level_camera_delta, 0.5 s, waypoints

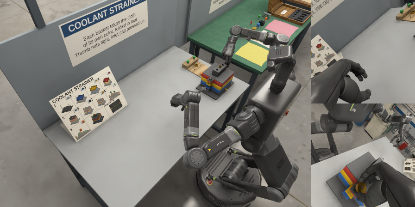R 524 1022 1299, 0 100 0, -39 0 -92, 20, tips 15 29 124, 24 64 125, 5 63 125, -10 43 56, -22 42 51. L 148 1026 876, 7 100 6, 60 0 -80, 28, tips 15 -25 124, 24 -68 125, 6 -69 125, -10 -40 66, -22 -39 59. Base. Camera 1188, 0 75 66, 100 0 0

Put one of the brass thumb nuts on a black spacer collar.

R500503500500500500485t504534486i497480492m500483493r500500500l501500501 L500500500500500500501t500500500i500501500m500501500r500500500l501500499 B500500500
